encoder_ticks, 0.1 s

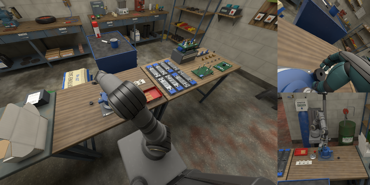R joints -53 23 -39 102 -24 40 71, 526 82 131, -1 0 -100, 80 -60 -1, 38, tips 13 14 105, 20 64 105, 5 65 105. Torso joints 513. Base. Camera 7 125 660, 56 -28 -78, -45 -89 0
1448,2309,1603,3214,1773,2505,2859,38,13,14,105,20,64,105,5,65,105,513,0,0,2048

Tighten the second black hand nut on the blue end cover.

1642,2206,1760,3308,1886,2300,2396,39,13,14,105,20,64,105,5,65,105,513,0,0,2048
